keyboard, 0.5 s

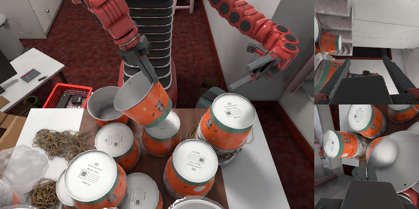R 1 490 455, 47 87 -17, -87 49 7, 3. L 251 438 419, -80 -15 -58, 23 -97 -6, 80. Camera 1407, 2 81 59, 100 -2 0

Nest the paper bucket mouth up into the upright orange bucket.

R> a43 f37 w20 i7 e5 j18 z3
